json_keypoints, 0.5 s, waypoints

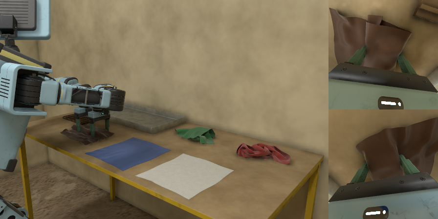R 508 -65 816, 0 -1 -100, -100 -1 0, 85. L 504 56 818, 0 -1 -100, 100 1 0, 85. Base. Camera -471 -1357 1366, 73 63 -26, 65 -76 1
{"right": {"points": [507.7, -63.9, 935.8, 560.1, -64.1, 815.9, 455.4, -65.1, 815.8]}, "left": {"points": [503.9, 57.5, 937.7, 555.8, 56.7, 817.5, 451.2, 55.5, 817.9]}, "base": [0.0, 0.0, 0.000]}

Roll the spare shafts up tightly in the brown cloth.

{"right": {"points": [503.3, -65.2, 935.7, 552.3, -65.3, 816.0, 455.6, -65.5, 815.4]}, "left": {"points": [499.8, 55.8, 936.5, 547.5, 55.6, 816.3, 451.0, 55.4, 816.8]}, "base": [0.2, -0.3, 0.000]}
